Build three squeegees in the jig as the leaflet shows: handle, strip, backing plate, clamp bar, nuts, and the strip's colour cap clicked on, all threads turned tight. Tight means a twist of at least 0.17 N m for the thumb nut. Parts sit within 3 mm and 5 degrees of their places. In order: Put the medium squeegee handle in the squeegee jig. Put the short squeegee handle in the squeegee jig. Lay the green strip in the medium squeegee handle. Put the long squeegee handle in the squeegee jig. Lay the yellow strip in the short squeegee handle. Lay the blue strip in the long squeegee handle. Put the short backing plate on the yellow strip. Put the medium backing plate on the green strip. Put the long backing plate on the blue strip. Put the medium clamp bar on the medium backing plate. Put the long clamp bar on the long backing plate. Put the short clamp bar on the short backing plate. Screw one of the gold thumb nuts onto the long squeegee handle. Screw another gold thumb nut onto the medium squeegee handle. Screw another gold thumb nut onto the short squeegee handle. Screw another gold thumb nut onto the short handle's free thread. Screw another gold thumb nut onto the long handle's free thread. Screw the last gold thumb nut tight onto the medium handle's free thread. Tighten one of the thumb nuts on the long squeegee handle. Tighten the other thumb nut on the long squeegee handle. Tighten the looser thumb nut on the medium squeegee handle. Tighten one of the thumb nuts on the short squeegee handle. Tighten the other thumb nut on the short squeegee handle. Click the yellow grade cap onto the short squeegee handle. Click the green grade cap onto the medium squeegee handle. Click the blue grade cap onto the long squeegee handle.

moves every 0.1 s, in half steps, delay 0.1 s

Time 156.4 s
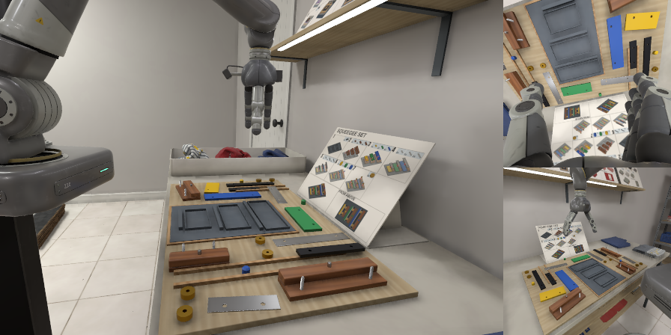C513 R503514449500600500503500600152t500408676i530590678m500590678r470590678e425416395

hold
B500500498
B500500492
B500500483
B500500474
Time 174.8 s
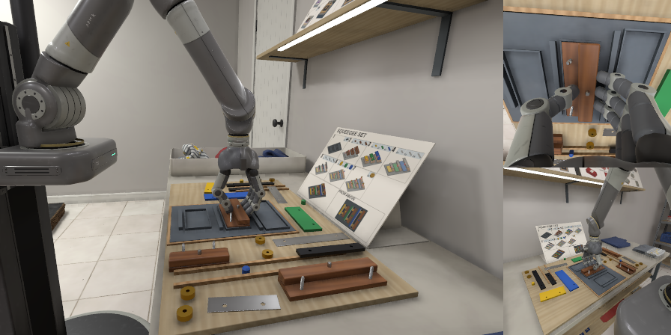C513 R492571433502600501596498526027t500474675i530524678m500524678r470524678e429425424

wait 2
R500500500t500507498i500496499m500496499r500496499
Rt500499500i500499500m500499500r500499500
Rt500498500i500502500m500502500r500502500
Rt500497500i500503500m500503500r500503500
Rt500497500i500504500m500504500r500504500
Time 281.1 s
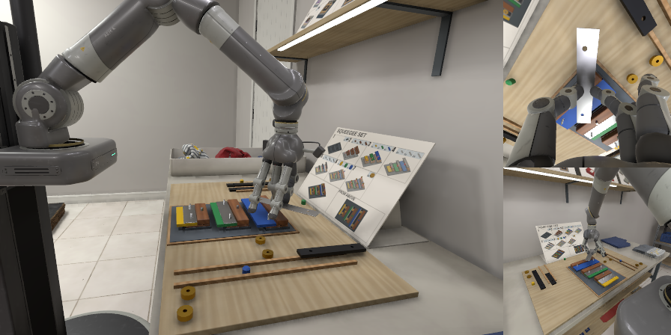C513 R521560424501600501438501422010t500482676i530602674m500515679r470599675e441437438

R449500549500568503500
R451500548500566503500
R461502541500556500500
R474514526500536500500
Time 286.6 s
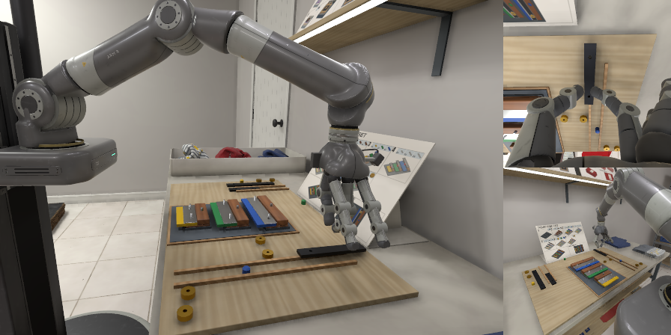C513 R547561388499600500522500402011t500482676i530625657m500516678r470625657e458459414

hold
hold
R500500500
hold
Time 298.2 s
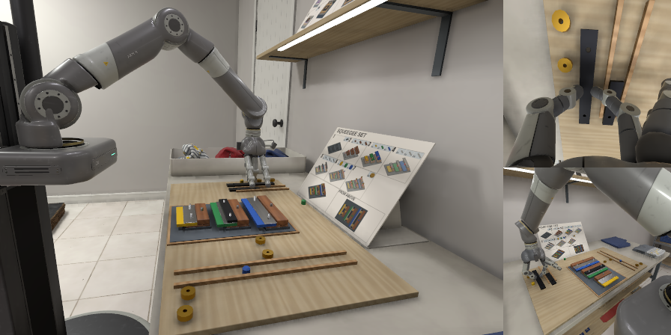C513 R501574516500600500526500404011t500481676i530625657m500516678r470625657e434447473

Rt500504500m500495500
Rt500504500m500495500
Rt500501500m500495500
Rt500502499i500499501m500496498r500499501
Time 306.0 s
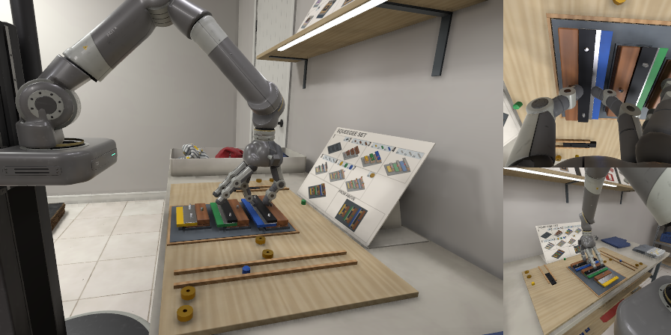C513 R508566437499600501404499474015t500480676i530624657m500518678r470624657e434434450

R505484541505448506500t500472500m500527500
R506494553504434509500m500520500
R505498558504428509500
R505500561504426509500
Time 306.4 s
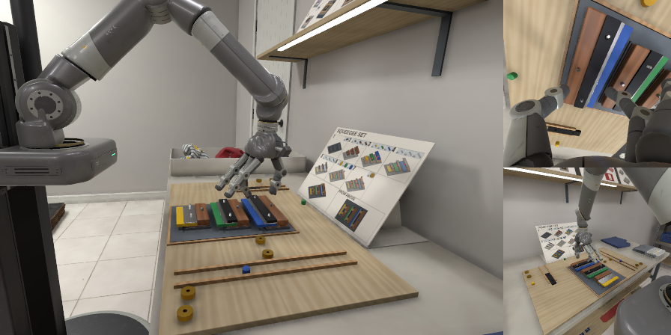C513 R509562445494600502419497442071t500452676i530624657m500547678r470625657e434433449

R506500560503424510500
R506500560501424512500
R506500563501426512500
R506502563498426511500
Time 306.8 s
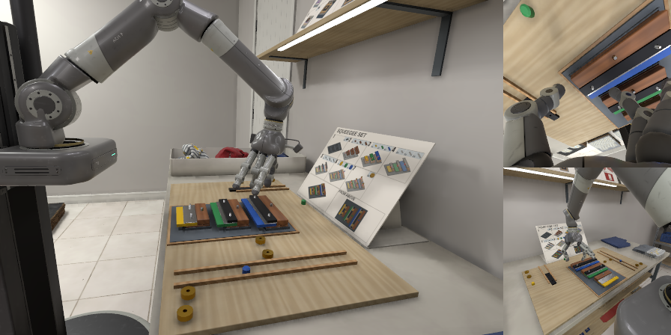C513 R510561458485599498465493406081t500447676i530624657m500551678r470625657e438438452

R505502561497426510500
R503500562496426508500
R503500562493426507500
R503500562491426509500
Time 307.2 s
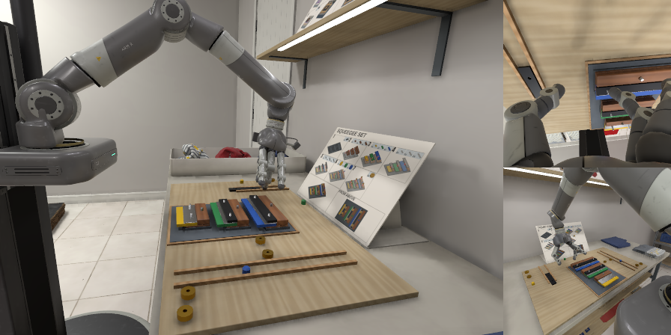C513 R510562472482597486523490403081t500447676i530624657m500551678r470625657e441444458

R501500563492426506500
R501500563491426504500
R502500560490426503500
R502502560488426501500
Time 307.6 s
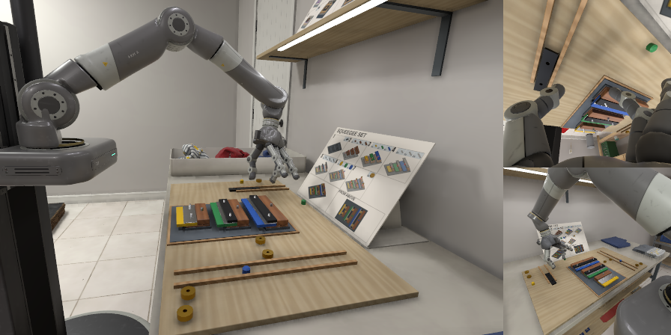C513 R511561486490595471573487433081t500447676i530624657m500551678r470625657e440449467

R500502562490426500500
R500500562489424498500
R499498557489426495500e474486519
R500500554492430496500
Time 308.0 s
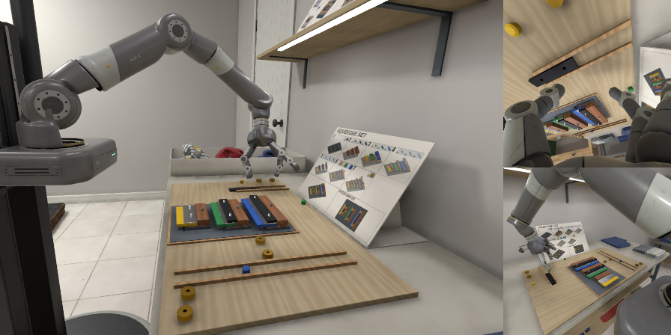C513 R512562499510592462598484486081t500447676i530624657m500551678r470625657e435450475

R500502547492438496500
R499512533495460496500
R500518517499482498500
R502514503502494499500
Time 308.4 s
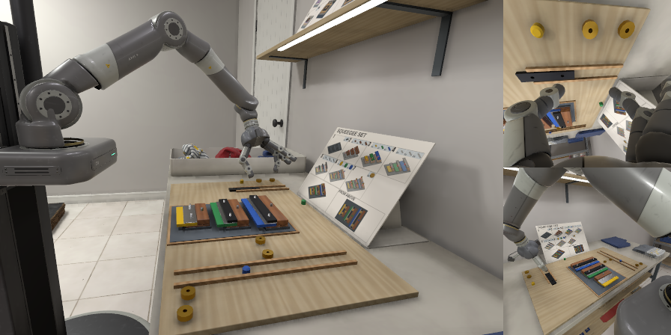C513 R512563510529589466593482531081t500447676i530624657m500551678r470625657e431447478

R502504499
hold
R499500498500500500500
hold
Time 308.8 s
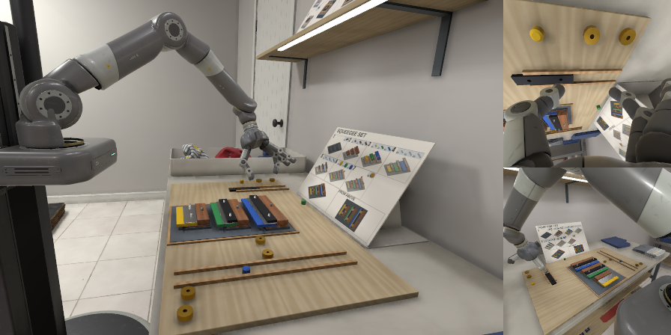C513 R512565510530589467592481533081t500447676i530624657m500551678r470625657e431448478

hold
hold
R505508494
R511518487
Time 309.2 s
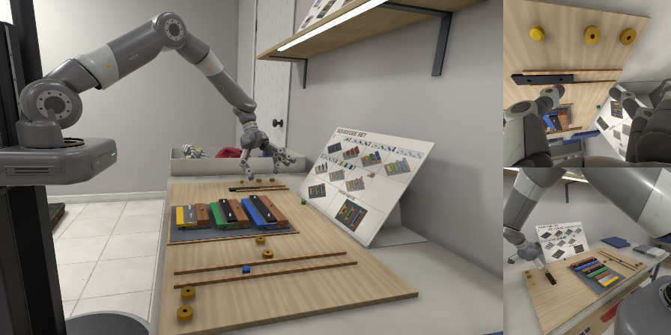C513 R513565510530589467592481534081t500447676i530624657m500551678r470625657e431448478

R514524485498502501500
R513524488
R507520493
R502512496
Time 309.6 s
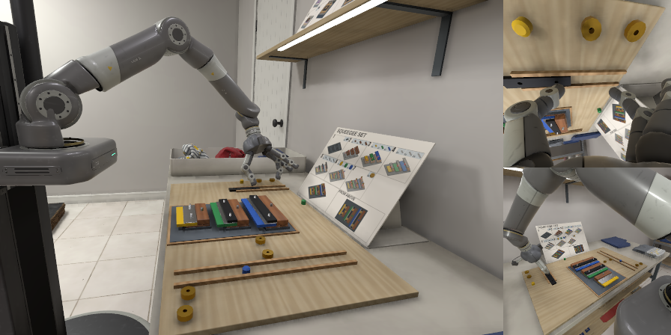C513 R515570507530589466593482533081t500447676i530624657m500551678r470625657e433451478

R499506498
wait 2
R500500500
hold
R490500497
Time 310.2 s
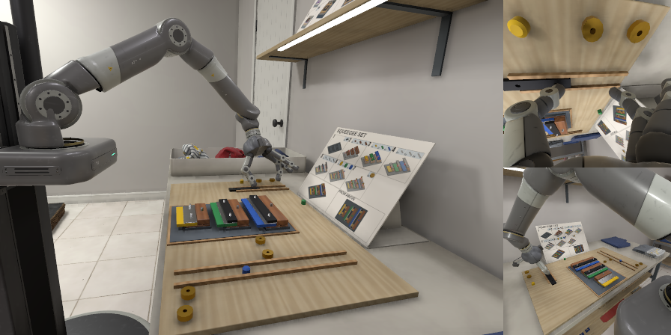C513 R515571507530589466593482533081t500447676i530624657m500551678r470625657e434452478

R481500494
R475500493t500499500
R475500493
R474500494
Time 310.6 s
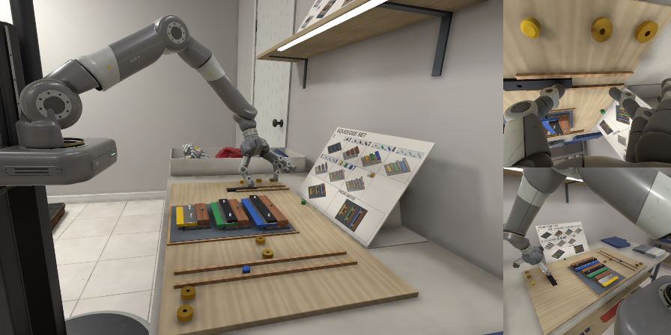C513 R512571506530589466593482533081t500447676i530624657m500551678r470625657e432449478

R473500493
R475500493
R477500492
R475500493
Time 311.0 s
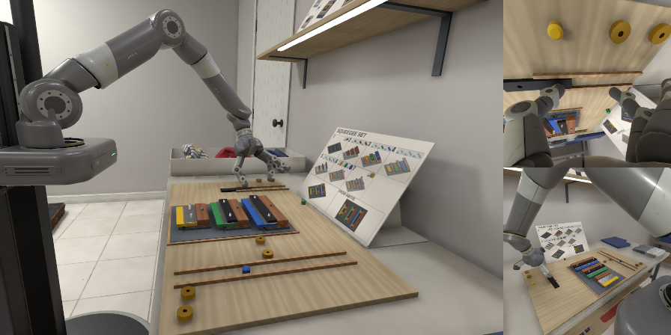C513 R506571505530589466593481533081t500447676i530624657m500551678r470625657e429446478

R479500495
R488500497
hold
R499500498501500502500
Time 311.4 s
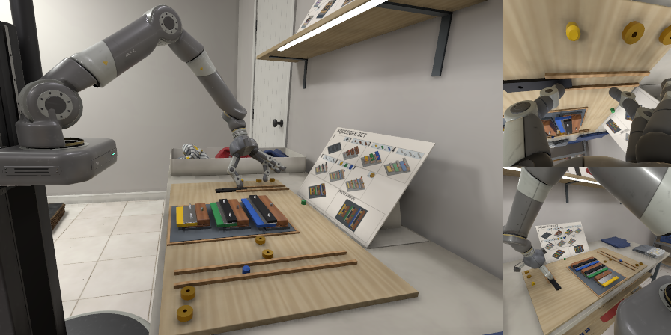C513 R502571503530589466593481533081t500447676i530624657m500551678r470625657e427443477

R500500500
hold
R500498500
R500486500
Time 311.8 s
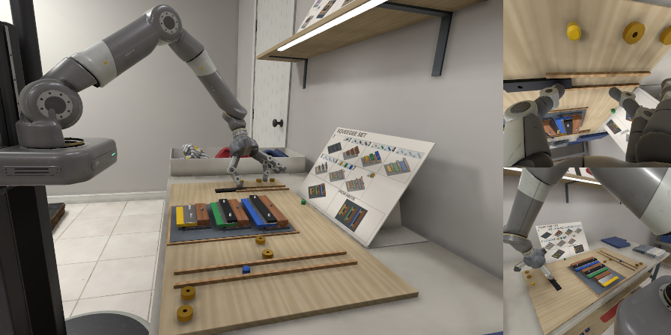C513 R502571503529590467593482533082t500446676i530624657m500551678r470625657e427443477

R500472500
R500466500
R499468498
R499480498
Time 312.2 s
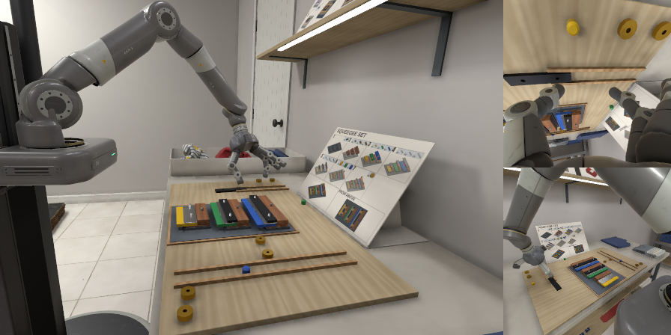C513 R502566504529590467593482533082t500446676i530624657m500551678r470625657e426441475

hold
hold
hold
R500500500
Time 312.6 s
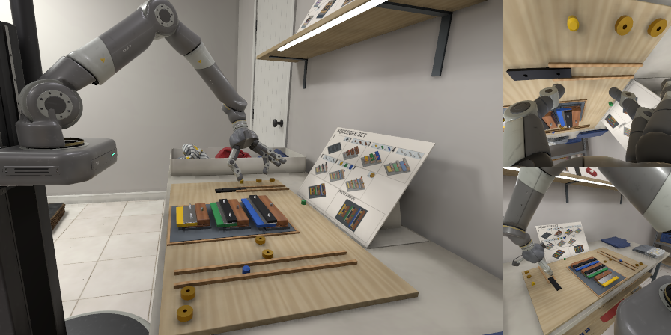C513 R502564503529590467593482533082t500446676i530624657m500551678r470625657e425439474

hold
hold
R497500500501508502500t500508500m500492500
R493500497504520502500t500512500m500488500
R487500492509536506500t500512500m500488500
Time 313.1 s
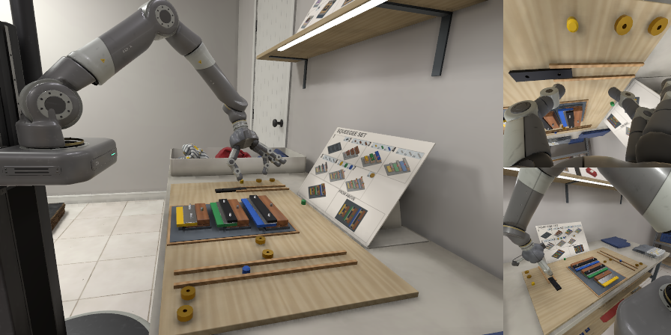C513 R501564503527590466594482528075t500449676i530624657m500548678r470625657e425440475

R481498491513548508500t500512500m500488500
R479498488515554507500t500512500m500488500
R479498488516556505500t500512500m500488500
R479498488518556504500t500512500m500488500
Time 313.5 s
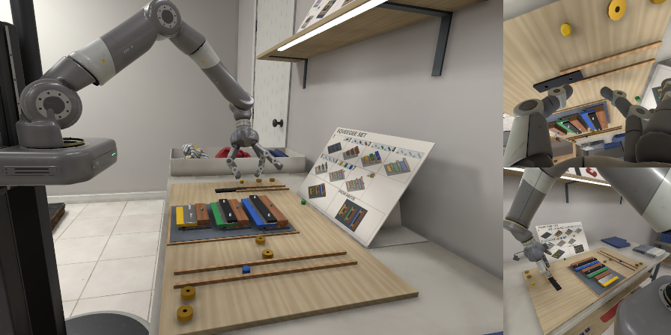C513 R497564501511594468599486490046t500463676i530624657m500533678r470625657e428440473

R479500488517554503500t500512500m500488500
R477500489516554501500t500512500m500489500
R477500489517554500500t500505499i500499501m500494498r500499501
R476498488518554497500t500515495i500497503m500479492r500495504
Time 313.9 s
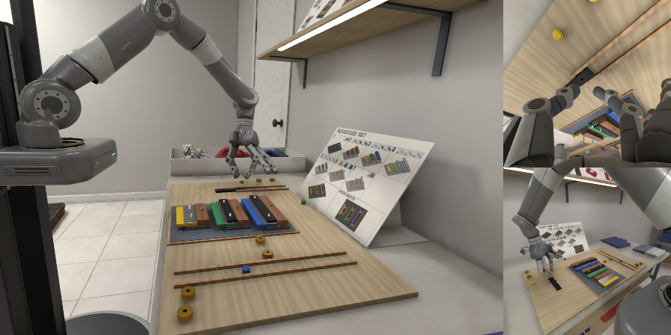C513 R491564499498598479585491449020t500477676i530624657m500519678r470625657e429438468

R475498486516554495500t500502499i500501500m500497499r500500499
R475498489515552494500t500512496i500497503m500484494r500497503
R477500489513552493500t500498502i500501499m500508504r500503497
R479500488513548493500t500503499i500498502m500496499r500499501
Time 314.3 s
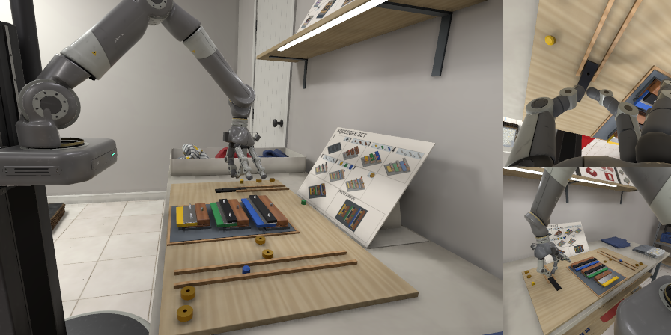C513 R486564497496600492557496418000t500485673i530623659m500507673r470623659e425432462

R481502491511540492500t500496502i500502498m500510504r500501499e480478480
R485506493506528495500t500497502r500505496
R490508497503516498500i500501499r500505496
R497506500502508499500i500504496r500503497
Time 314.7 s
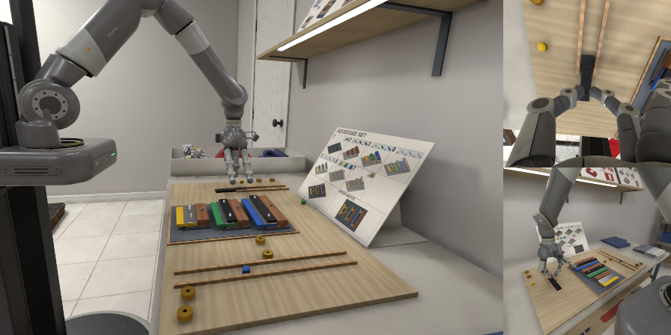C513 R482565495499600500532500405009t500482675i530621660m500515677r470623659e421428459

hold
Ri500504496r500502498
hold
hold
hold
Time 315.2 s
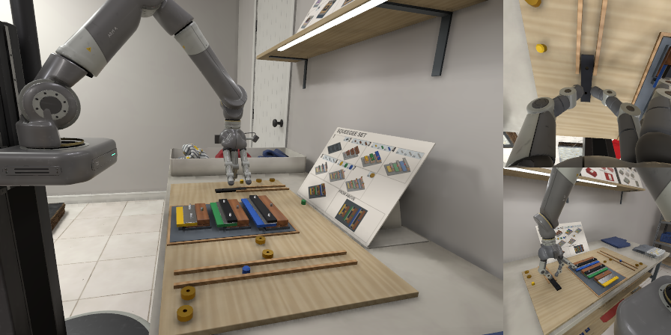C513 R482565495500600500530500405012t500481676i530622659m500517678r470623659e421427459

hold
R498512501
R498524501499498498500
R498530501
R500530500
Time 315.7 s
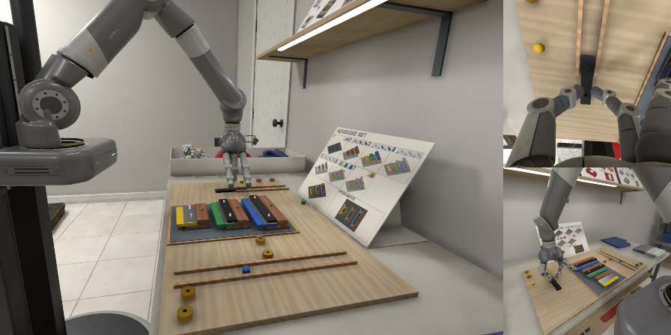C513 R482569495500600500531500405012t500481676i530622659m500517678r470623659e422429460

R499526498
R500520500
R500512500
hold
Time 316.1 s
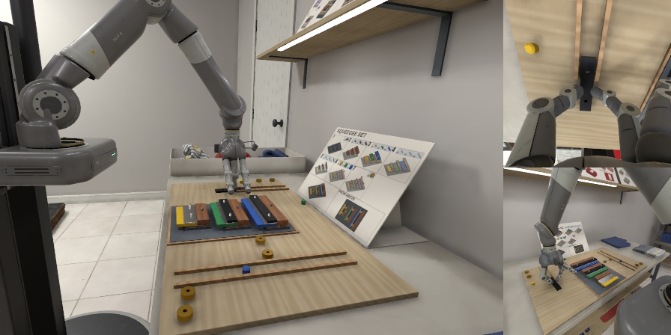C513 R482574495500600500531500405012t500481676i530622659m500517678r470623659e425431462

hold
hold
Rt500505500i500503498m500496500r500502498
hold
Rt500505500m500496500
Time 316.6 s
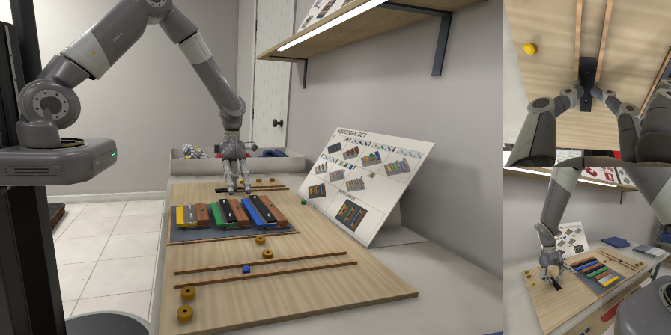C513 R482574495501600500531500405009t500483676i530623658m500515678r470623659e425431462

Rt500505500m500495500
Rt500505500m500501500
Rt500503500m500499500
Rt500502499i500499501m500495498r500501498
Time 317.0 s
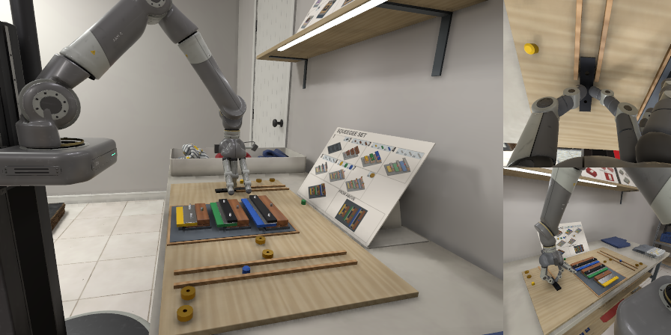C513 R482574495501600500531500405003t500488676i530624657m500514679r470622659e425431462

Rt500504497i500493506m500489496r500498501
Rt500506496m500486494r500494505
Ri500492506r500493505
R500502500t500507497i500492506r500494504
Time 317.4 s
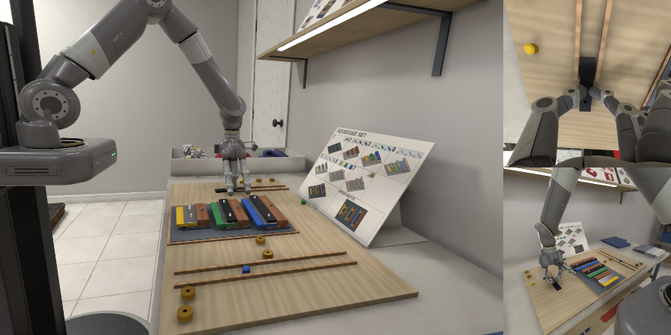C513 R482574495501600500531500405003t500487676i530619662m500513678r470615665e425431462

Ri500492506m500488495r500496503
Ri500492505
Ri500492505r500502499
Ri500492505
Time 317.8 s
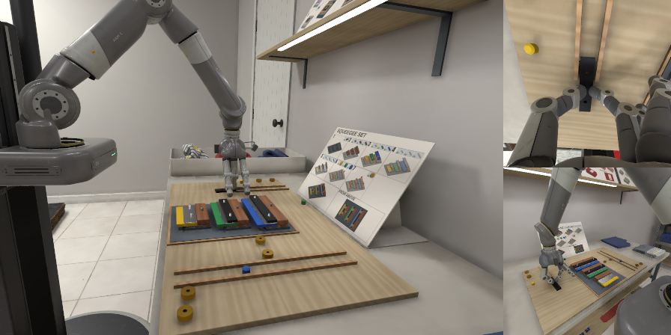C513 R482574495501600500531500405003t500487676i530609669m500513678r470608670e425431462

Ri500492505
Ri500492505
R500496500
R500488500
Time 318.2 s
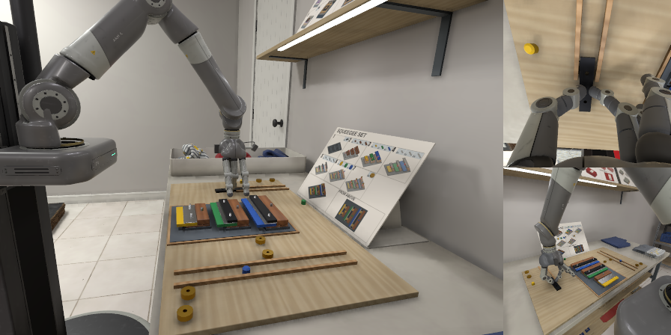C513 R482574495500600500531500405003t500487676i530600674m500513678r470608670e425431462

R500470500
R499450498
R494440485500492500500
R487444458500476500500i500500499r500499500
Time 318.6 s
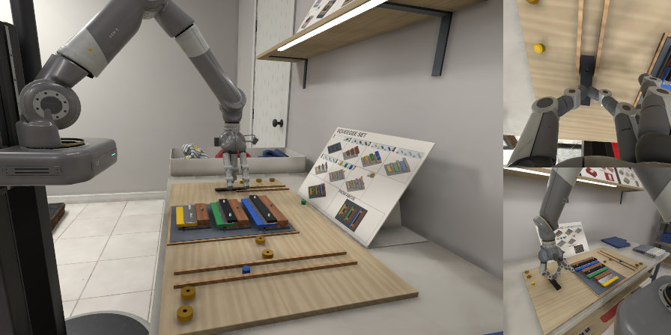C513 R482566495501600500532500405000t500489675i530598676m500508676r470608670e422428460

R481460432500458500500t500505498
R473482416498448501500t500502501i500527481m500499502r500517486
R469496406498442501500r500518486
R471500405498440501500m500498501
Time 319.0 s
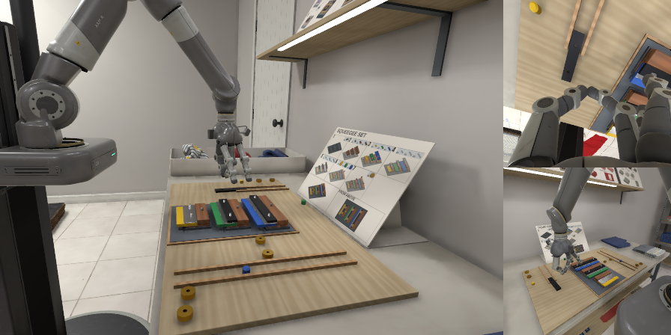C513 R477559479501600500561499421000t500489676i530611667m500509678r470615665e415420449

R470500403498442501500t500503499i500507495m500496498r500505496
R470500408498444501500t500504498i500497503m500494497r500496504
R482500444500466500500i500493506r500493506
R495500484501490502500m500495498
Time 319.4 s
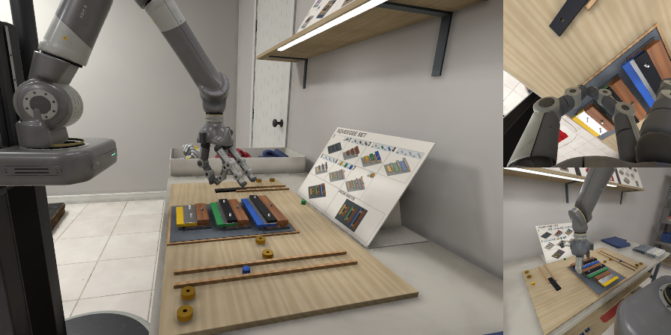C513 R471559459501600500589499454000t500489676i530622659m500509678r470622659e410415437

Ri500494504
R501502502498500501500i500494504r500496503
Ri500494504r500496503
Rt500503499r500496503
